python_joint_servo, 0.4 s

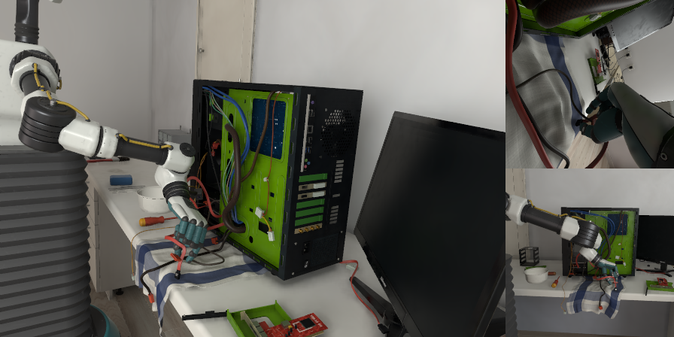R joints -10 73 91 -159 85 -112, 297 -635 787, -37 -30 -88, 40 -90 13, 9, tips 15 29 124, 15 64 126, 6 44 74, -10 41 66, -21 39 59. Torso joints 298. Camera -17 -1414 1188, 52 83 -21, 85 -52 6
arm.servo_j([-0.175, 1.266, 1.585, -2.782, 1.485, -1.952])
arm.gripper.move(0.009)
arm.move_thumb(0.015, 0.029, 0.124)
arm.move_index(0.015, 0.064, 0.126)
arm.move_middle(0.006, 0.044, 0.074)
arm.move_ring(-0.010, 0.041, 0.066)
arm.move_little(-0.021, 0.039, 0.059)
torso.move(0.298)

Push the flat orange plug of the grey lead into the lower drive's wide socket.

arm.gripper.move(0.000)
arm.move_thumb(0.015, 0.038, 0.124)
arm.move_index(0.016, 0.053, 0.126)
arm.move_middle(0.006, 0.044, 0.073)
arm.move_ring(-0.010, 0.041, 0.065)
